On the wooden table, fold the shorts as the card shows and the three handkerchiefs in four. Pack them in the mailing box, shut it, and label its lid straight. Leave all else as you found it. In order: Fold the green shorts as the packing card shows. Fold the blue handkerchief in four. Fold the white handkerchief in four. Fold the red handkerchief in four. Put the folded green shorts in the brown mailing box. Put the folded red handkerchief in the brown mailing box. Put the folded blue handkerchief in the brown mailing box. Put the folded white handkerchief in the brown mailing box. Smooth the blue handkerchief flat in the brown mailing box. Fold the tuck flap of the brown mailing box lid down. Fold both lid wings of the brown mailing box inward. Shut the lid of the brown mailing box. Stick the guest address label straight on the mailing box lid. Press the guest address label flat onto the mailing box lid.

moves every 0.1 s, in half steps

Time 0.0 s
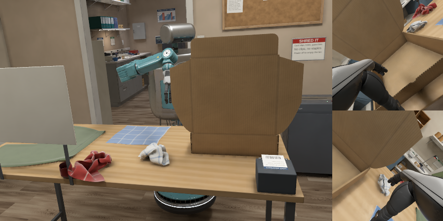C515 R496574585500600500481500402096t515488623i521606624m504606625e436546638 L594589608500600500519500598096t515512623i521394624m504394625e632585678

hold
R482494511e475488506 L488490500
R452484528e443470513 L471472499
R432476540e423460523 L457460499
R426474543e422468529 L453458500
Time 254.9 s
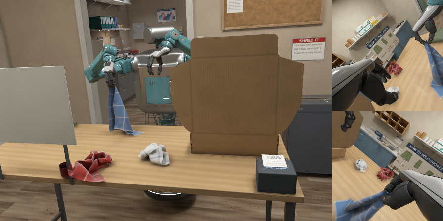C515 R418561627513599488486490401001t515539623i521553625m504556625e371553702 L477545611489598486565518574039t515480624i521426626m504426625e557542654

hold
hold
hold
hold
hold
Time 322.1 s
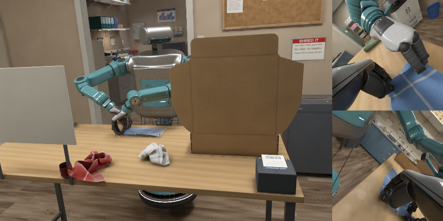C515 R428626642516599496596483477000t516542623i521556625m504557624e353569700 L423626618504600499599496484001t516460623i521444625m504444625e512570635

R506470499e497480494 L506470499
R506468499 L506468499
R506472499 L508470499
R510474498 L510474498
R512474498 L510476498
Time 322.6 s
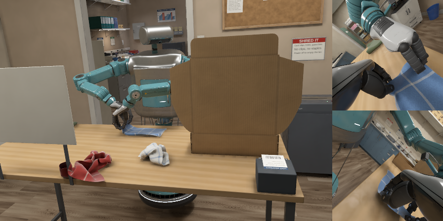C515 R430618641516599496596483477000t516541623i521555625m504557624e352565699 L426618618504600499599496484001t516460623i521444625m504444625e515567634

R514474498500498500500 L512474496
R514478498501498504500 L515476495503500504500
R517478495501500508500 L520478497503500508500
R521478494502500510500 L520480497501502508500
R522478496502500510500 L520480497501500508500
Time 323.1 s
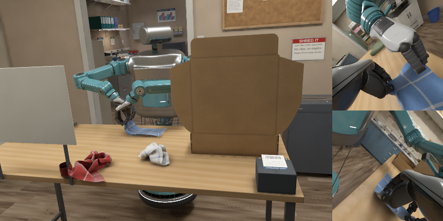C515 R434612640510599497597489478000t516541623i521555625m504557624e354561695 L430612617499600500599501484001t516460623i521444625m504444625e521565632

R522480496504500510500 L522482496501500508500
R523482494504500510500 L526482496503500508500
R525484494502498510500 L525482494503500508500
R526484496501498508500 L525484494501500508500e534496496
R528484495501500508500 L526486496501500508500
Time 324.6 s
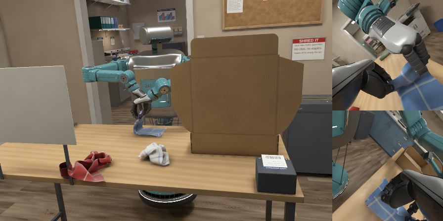C515 R456604636485599503597515479000t516541623i521555625m504557624e376549672 L451604613478597504596522485001t516460623i521444625m504444625e549569634

R531502493502500510500 L532502495501500508500
R532506495502500510500 L530504495503500508500
R529508493502500510500m500497500 L529508493503500508500
R529508493502500510500e541488481 L529510493501500508500
R530508495501498508500 L529510493501500508500
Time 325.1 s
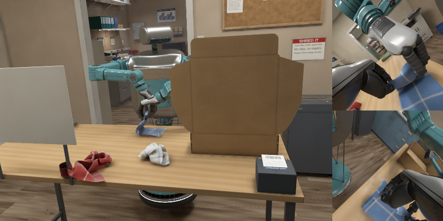C515 R464605634475597505595525480000t516541623i521555625m504556625e387547666 L460605611470595506594530485001t516460623i521444625m504444625e557573637

R528510495501498508500t500506498 L528512495501500508500
R526514496502500510500i499494498 L526514496501500508500e524508512
R526516496502500510500 L526516496501500508500
R526516496502500510500 L526516496501500508500
R524518496502500510500i500494498 L524518496501500508500
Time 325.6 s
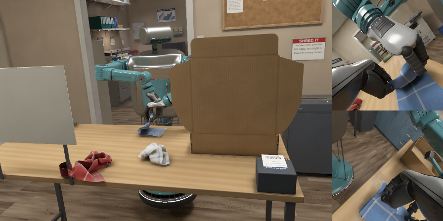C515 R471609633467594507592534481000t515541623i520555625m504556625e398546662 L466609610463593507592537486001t516460623i521444625m504444625e563576641

R522518496502500510500 L519520495501500508500
R519520495501500508500 L519522495501500508500
R517518495501498508500 L520518497501500508500
R512512498501498506500m500497499 L512512498
hold
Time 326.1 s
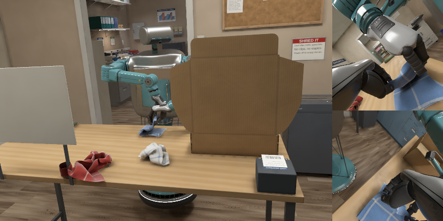C515 R475613633460592508590540482000t516541623i521555625m504555625e407548660 L470613609458590508589543486001t516460623i521444625m504444625e566580644

hold
hold
hold
R503510495501502504500e512516498 L502510498503502504500
R507520493501504508500e524526498 L503520493503504506500
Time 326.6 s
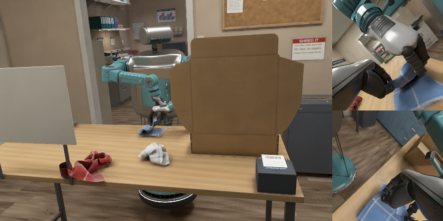C515 R475614632460591508589541481000t516541623i521555625m504555625e408549660 L470614609457590509589544486001t516460623i521444625m504444625e565580645

R509526490504504510500e532526499 L505526491501504508500
R509526490502504510500e532522499 L505526491501504508500
R509526492502504510500e533524501 L503526493501506508500
R509526490502504510500e535524500 L503526491501506508500
R509526490502504510500e535522502 L503526491501504508500
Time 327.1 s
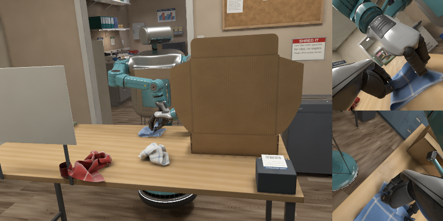C515 R477620630452587512584549479000t516541623i521555625m504555625e417556660 L471620607451586512585550482001t516460623i521444625m504444625e562585646

R509524492502504510500e531520505 L503524491501504506500
R505514495 L501514496501502504500
L500506500
hold
hold
hold
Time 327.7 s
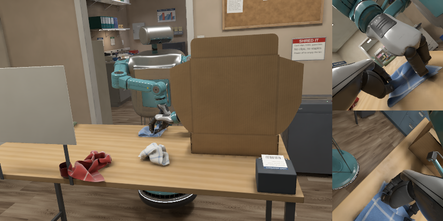C515 R478624629449585513582553478000t516541623i521555625m504555625e421559661 L471624606449585514583553481001t516460623i521444625m504444625e559587646

R496498501t500505498m501499499 L498498500t500495499m500502499
R492496503t500501500i500499500m500501500e490506500 L494494501t499500500i500501500m500499500
R490492504t500491501i500508500m500508500e486506500 L490492502t499509501i500492500m500492500
R488492504t499494501i500505500m500504500 L488490502t499506501i500495500m500496500
R490492502t500488501i500510500m500508500 L490492504t500512501i500490500m500492500
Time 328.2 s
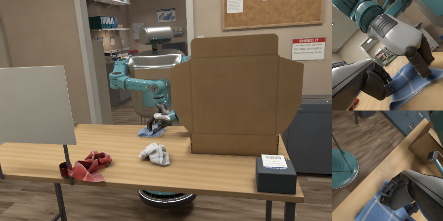C515 R475622630449585513582553478010t515535624i521560625m504560625e418559661 L469622606449585514583553481012t515466624i521439625m504439625e559587645

Rt500491501i500508501m500507501 Lt500509501i500493501m500494501
R506498497 L506500499
R513498496i500503500 L513500496t500503500m500497500
R517498495 L517498495
R519500495 L519498495
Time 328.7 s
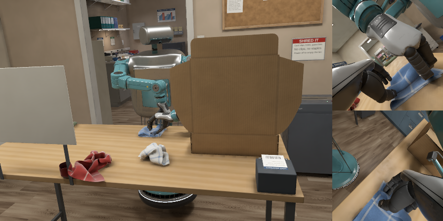C515 R478621629449585513582553478025t515527625i521567625m504567626e421559661 L471621606449585514583553481026t515474624i521433626m504433625e560587646

R517500495 L519498495
R518498497 L517500495
R517498495 L517500495
R517498495i500501500m500501499 L517498495i500499500
R513492496 L513490496
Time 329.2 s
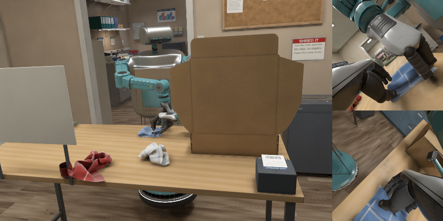C515 R483621628449585513582553478026t515527625i521568625m504567625e426559661 L476621605449585514583553481026t515474624i521433626m504433625e562586646

R508484499t500499500m500501500 L508484497t500501500m500499500
R504480499 L504480499
R504480499t500498499i500501500m500501500 L504480499i500499500m500499500e507486495
R506482499t500499500m500501500 L504480499t500501500
R506482497t500499500 L506480499t500501500i500499500m500499500
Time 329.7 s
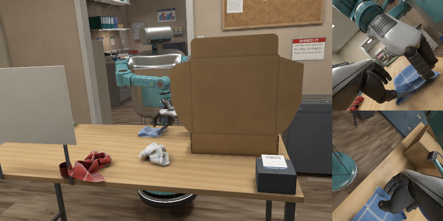C515 R484616627449585513582553478028t515525624i521569625m504569625e428556661 L478616604449585514583553481028t515475624i521431626m504432625e564583646

R506480499t500499500 L504480499
R504482499 L504482497
R502488500
hold
L500500500
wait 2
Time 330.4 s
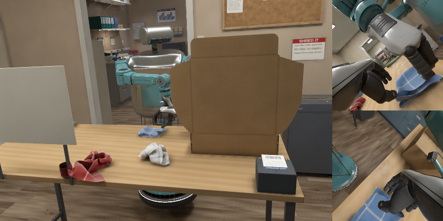C515 R485613627449585513582553478029t515524624i521569625m504569625e429555661 L478613604449585514583553481029t515475624i521431626m504431625e565582645

R492490499497506492500i500501500m500501500 L504488501501494492500t500501500i500499500
R482480499493512483500t500499500 L507478503499486482500m500499500
R476474500491514479500 L509472505498482478500
R476474502491514481500i500501500m500501500 L509474505500482478500t500501500
R478474502491514481500e433490501 L509474503501482480500
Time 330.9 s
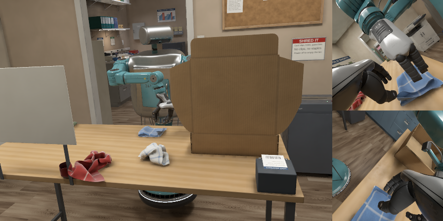C515 R481608627461591512585540467031t515524624i521570625m504570625e415554660 L480608605461592508591540491031t515476624i521430626m504430625e571576646

R478474500493514481500t500499500 L509474503499482480500t500501500i500499500m500499500
R478474500492514479500 L509474505498482478500
R478474502491514479500i500501500m500501500 L509474505500482478500t501501500
R478476502491514481500 L509474503501484480500
R478476502491514481500t500499500 L507474503501484480500t500501500i500499500m500499500e505462491
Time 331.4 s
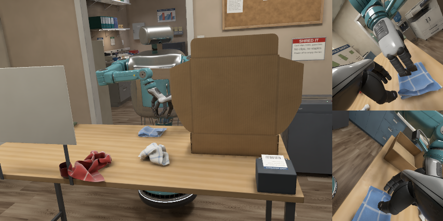C515 R476601627480598508586521453033t515523624i521571625m504571625e398553662 L483602605478598503597522507033t515477624i521429626m504429625e575567644

R478476500491514481500 L507476503498482478500t500501500
R478474500491514481500m500501500 L509476503498482478500t500501500
R478476502493514481500 L509474503500482478500
R478478502493514481500 L509474505501482480500
R471478495494520489500 L513474508500478488500
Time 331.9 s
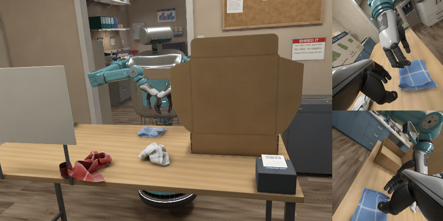C515 R471595627498600501581502441034t515522624i521571625m504572625e385555667 L486595606498600500597502523034t515478624i521428626m504428625e574558642

R464480488497528496500 L518474513501472496500
R463480484500530500500 L523472515500470500500
R463480482500530500500 L523472516500470500500
R461480484500532500500 L523474516500468500500
R461482484500532500500 L523474515500468500500
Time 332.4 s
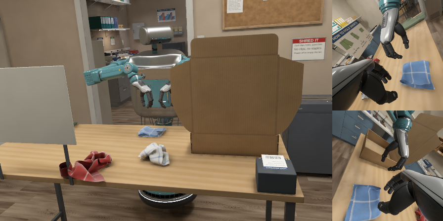C515 R461590623500600500562500422034t515522624i521571625m504572625e379553670 L492588610500600500587501549035t515478624i521428626m504428625e580554646

R461480484500532502500 L523472515502470500500
R461480484500532502500e485478509 L523472515502470500500
R461480484500530500500 L523472515500468498500
R461480484500530500500 L523474516500468498500
R461482484500532500500 L523474516500470500500
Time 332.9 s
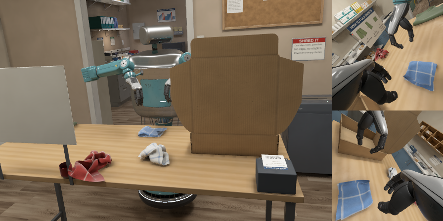C515 R450584619500600500537500407034t515522624i521571625m504572625e375548672 L498580614500600500570500572035t515478624i521428626m504428625e584550649

R463482486500530500500 L523474515500472500500
R476488492500518500500 L513484508502482500500
hold
hold
R502500500500500502500 L500500500500500500500
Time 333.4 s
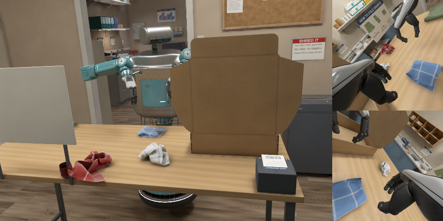C515 R445582617501600500524500403034t515522624i521571625m504572625e374547673 L501577616500600500559500581035t515478624i521428626m504428625e585548650

hold
R500500500
B504500500
B515501500
B530502500
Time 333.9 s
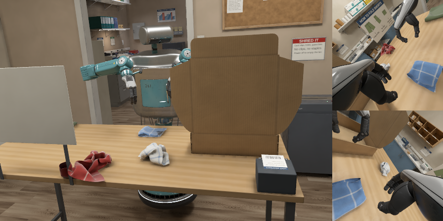C515 R445582616500600500524500403034t515522624i521571625m504572625e374547670 L501577615500600500559500581035t515478624i521428626m504428625e585548647

B544502500
B552502500
B552503500
B546503500
B536502500
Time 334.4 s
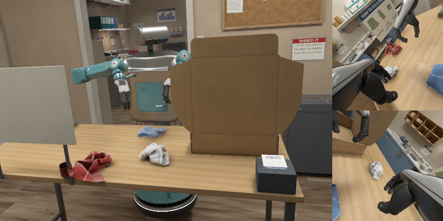C515 R439582588500600500524500403034t515522624i521571625m504572625e368547644 L495577587500600500559500581035t515478624i521428626m504428625e579548621

B521501500
hold
hold
hold
hold
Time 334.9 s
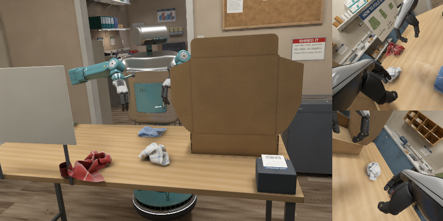C515 R438582584500600500524500403034t515522624i521571625m504572625e367547639 L494577583500600500559500581035t515478624i521428626m504428625e578548616

hold
hold
hold
hold
R513514480500504500500
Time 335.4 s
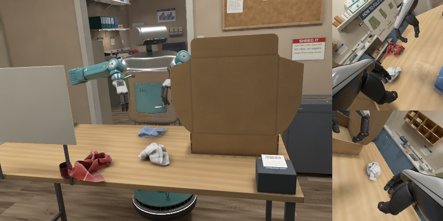C515 R438582583500600500524500403034t515522624i521571625m504572625e367547639 L494577582500600500559500581035t515478624i521428626m504428625e578548616

R526526459500506500500
R532532450500506500500
R532532450500508500500
R533532452498508500500
R529530455498508500500
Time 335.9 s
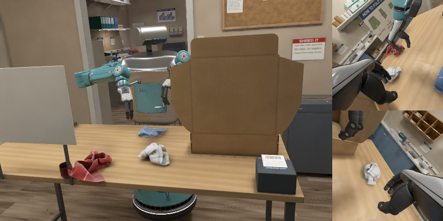C515 R446590571500600501517501402034t515522624i521571625m504572625e379550633 L494577582500600500559500581035t515478624i521428626m504428625e578548616

R517520471
hold
hold
hold
hold
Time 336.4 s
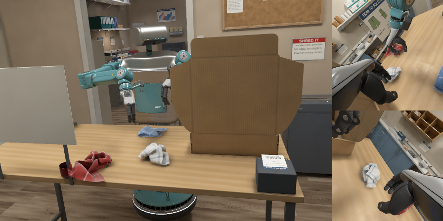C515 R448592567500600500515500401034t515522624i521571625m504572625e383552631 L494577582500600500559500581035t515478624i521428626m504428625e578548616

R517510495488504498500m500499500
R535522492477506498500
R545528493471506499500
R545528493471508499500t501501500i500499500e525522494
R543526493471508497500
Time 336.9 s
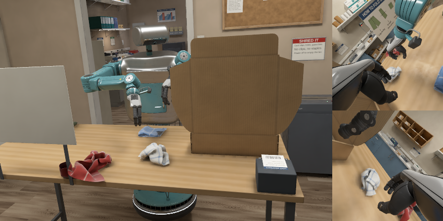C515 R457597565501598482510482402034t515522624i521571625m504571625e387556630 L494577582500600500559500581035t515478624i521428626m504428625e578548616

R541526491471506497500
R543528491471506499500
R543528491471508499500
R543528491471508499500m500499500
R541530491471508497500
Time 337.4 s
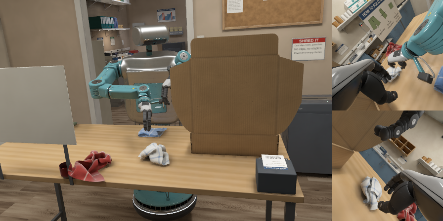C515 R467603562501591459504459409033t515523624i521570625m504571625e397566629 L494577582500600500559500581035t515478624i521428626m504428625e578548616

R530530487471508499500e542556511
R519530481472510501500e541564518
R513530478470510501500e542562521
R513530478470510501500e545556525
R513530478470510503500e551550526
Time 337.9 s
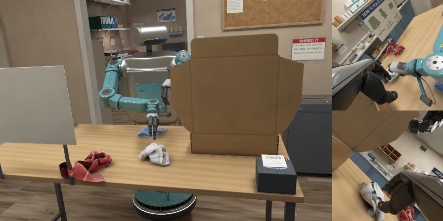C515 R474612556496576435496435424032t515523624i521570625m504570625e409581634 L494577582500600500559500581035t515478624i521428626m504428625e578548616

R511528480474510502500e553544526
R506518487482506501500
R503506495
hold
hold
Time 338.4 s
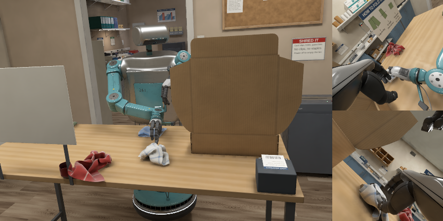C515 R475615553492567426493425434032t515523624i521570625m504570625e416586638 L494577582500600500559500581035t515478624i521428626m504428625e578548616

hold
R497500492
R495500485e504504501
R497498480e509506505
R499500480e511506504
R497498480
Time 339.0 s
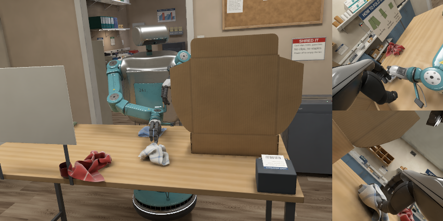C515 R475615549492567426493426434032t515523624i521570625m504570625e418587638 L494577582500600500559500581035t515478624i521428626m504428625e578548616

R495500481
R495498483
R497496484
R498494486
R498494486
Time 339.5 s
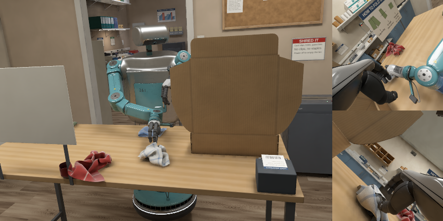C515 R474614545492567426493426434032t515523624i521570625m504570625e420586638 L494577582500600500559500581035t515478624i521428626m504428625e578548616

hold
hold
R500500500
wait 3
R500502502i500499500
R501504504t500504500i500497500m500498500
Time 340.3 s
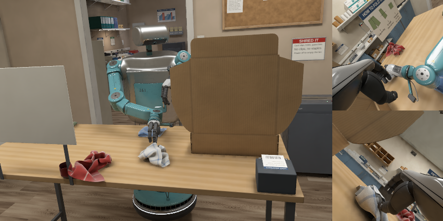C515 R473614544492567426493426434032t515523624i521570625m504570625e420585637 L494577582500600500559500581035t515478624i521428626m504428625e578548616

R501506504t500502500i500498500
R501506504t500504500i500495500m500495500
R501506504t500504500i500495500m500495500
R499506506t500507500i500493500m500493500
R499506506t499509500
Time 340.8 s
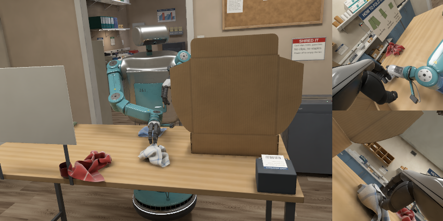C515 R473616545492567426493426434017t516530624i521563625m504563625e420586638 L494577582500600500559500581035t515478624i521428626m504428625e578548616

R501506504t499504500i500495500m500495500
R503506504t500504500i500495500m500495500
R501506504t500504500i500495500m500495500
Ri500495500m500494500
Rt500504500i500494500m500494500
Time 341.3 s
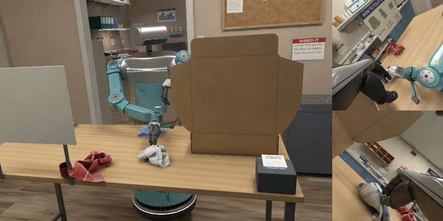C515 R474617546492567426493426434003t515537624i521556626m504555626e420587638 L494577582500600500559500581035t515478624i521428626m504428625e578548616

Rt500504500i500494500m500494500
Rt500504500i500494499m500494499
Rt500505500i500493499m500494500
Rt500506500
Rt500507500
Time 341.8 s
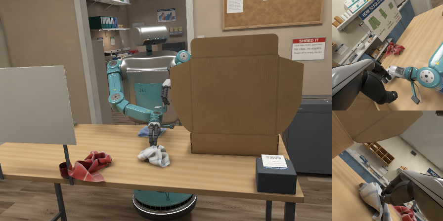C515 R474617546492567426493426434000t515540626i522549625m504548626e420587638 L494577582500600500559500581035t515478624i521428626m504428625e578548616

Rt500508499
Rt501506498i499497499m501498499
Rt502512496i499494498m501496498
Rt502516495i499491497m501495497
hold
